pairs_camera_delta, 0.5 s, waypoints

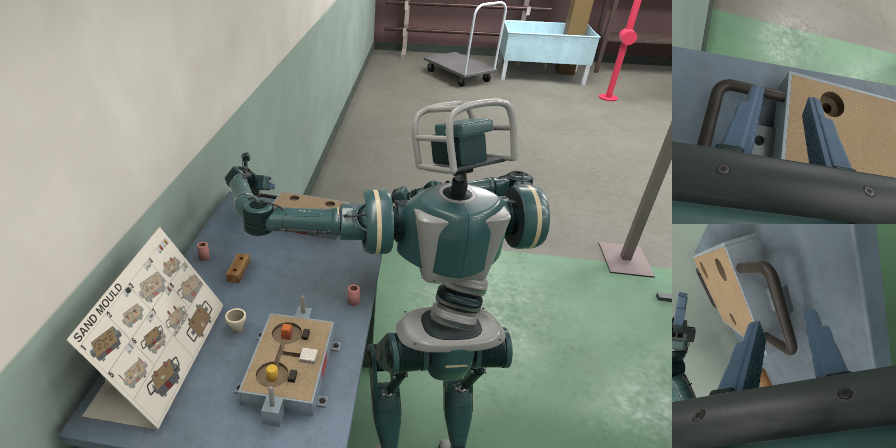R 162 -38 1838, -77 32 55, 53 79 30, 35. L -253 -138 1909, 34 6 94, 93 8 -35, 35. Base. Camera 1067, 1 -83 -56

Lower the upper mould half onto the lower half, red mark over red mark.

R: position x=+0 y=+0 z=+0 | L: position x=-63 y=+20 z=+26 rotation rx=-0.8 ry=+1.1 rz=-1.3 | base forward=+0 left=+0 turn_left=+0.0
